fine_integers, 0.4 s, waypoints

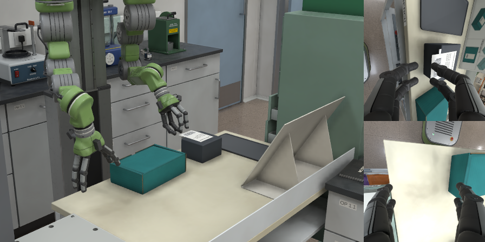R 545 -358 930, -4 24 -97, -14 96 24, 126, tips 18 -74 147, 18 74 147, -18 74 147, -18 -74 147. L 371 160 904, 61 5 -79, 79 7 61, 25, tips 18 20 146, 18 -20 147, -18 -20 147, -18 20 146. Base. Camera 1780 -1162 1607, -69 65 -33, 69 73 0
54484,-35781,93050,2186,-30917,-3824,12610,1844,-7370,14707,1842,7378,14679,-1842,7430,14697,-1842,-7377,14701,37065,16002,90366,17702,19308,6588,2497,1845,2049,14647,1842,-2048,14657,-1842,-2043,14656,-1842,1988,14641,0,0,0

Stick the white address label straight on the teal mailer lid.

54520,-35759,93063,2181,-30916,-3805,12610,1843,-7308,14710,1842,7359,14695,-1842,7435,14714,-1842,-7357,14717,40920,16437,90015,17695,19308,6580,2527,1845,2033,14670,1842,-2084,14666,-1842,-2090,14682,-1842,2023,14652,-2,-12,1
